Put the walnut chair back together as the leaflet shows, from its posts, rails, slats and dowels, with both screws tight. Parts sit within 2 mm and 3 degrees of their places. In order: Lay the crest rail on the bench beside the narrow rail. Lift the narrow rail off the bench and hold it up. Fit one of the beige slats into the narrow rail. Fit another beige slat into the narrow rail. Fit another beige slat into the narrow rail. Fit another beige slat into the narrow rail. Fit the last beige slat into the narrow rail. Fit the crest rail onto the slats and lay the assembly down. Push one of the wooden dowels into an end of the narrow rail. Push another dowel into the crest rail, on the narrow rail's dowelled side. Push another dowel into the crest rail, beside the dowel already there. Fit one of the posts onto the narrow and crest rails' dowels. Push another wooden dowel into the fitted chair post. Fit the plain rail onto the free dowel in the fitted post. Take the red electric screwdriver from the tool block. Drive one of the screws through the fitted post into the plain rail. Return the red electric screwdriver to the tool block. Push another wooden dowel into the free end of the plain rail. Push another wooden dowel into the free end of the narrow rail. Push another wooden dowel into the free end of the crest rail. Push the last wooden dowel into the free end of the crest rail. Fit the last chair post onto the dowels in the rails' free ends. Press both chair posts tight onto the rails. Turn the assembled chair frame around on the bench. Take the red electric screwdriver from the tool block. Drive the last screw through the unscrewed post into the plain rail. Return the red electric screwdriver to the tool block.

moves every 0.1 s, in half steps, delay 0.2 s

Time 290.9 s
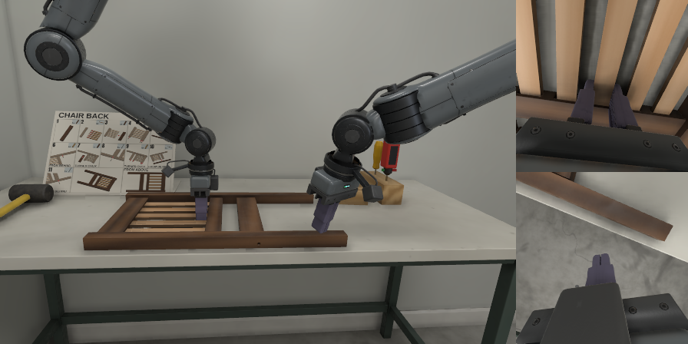C514 R534568398484596521580500561000e615471354 L463587449500600500491500600025e394484420

hold
L500492500
hold
L501492502
hold
L500490500500502500500
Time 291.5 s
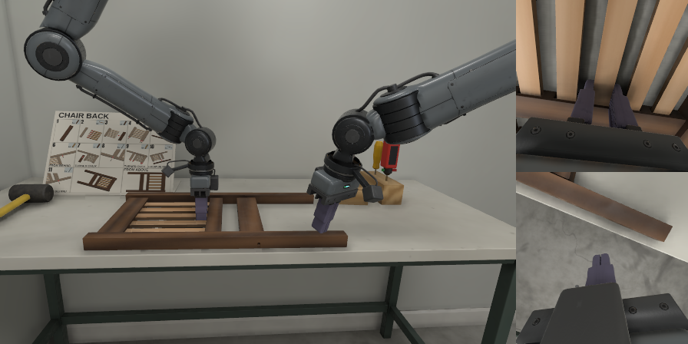C514 R534568398484596521580500561000e615471354 L463587448500600500491500600025e395484419

hold
hold
L500492503502498499500
hold
R509496513500502500540 L500500503500498500510
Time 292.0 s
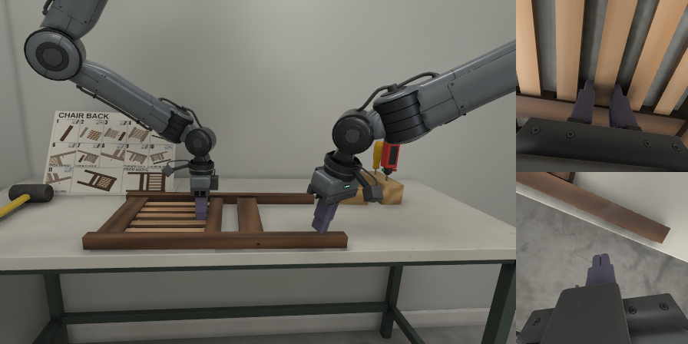C514 R534568398484596521580500561000e615471354 L463587448500600500492500600025e394484419

R526486533500506500540 L501500502500500500508
R545478556501508502540
R557472570501510502540 L500500500
R562468576500512500540
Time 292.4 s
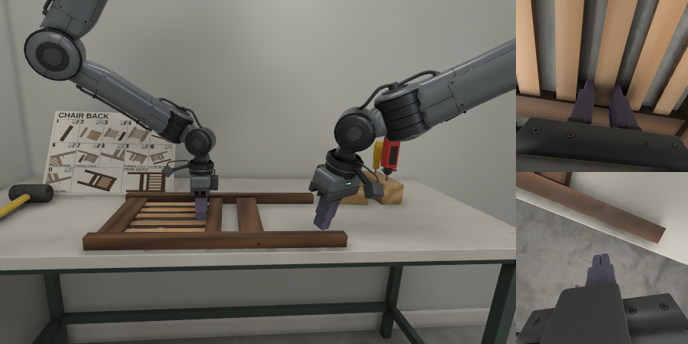C514 R536567401484596522581500559004e616470355 L463587448500600500490500600027e395484419

R565466579500512500533
R566466580503514500500e522476531 L500488500
R568468579502514499500 L500468500
R566468580500512500500 L506450510499510498467
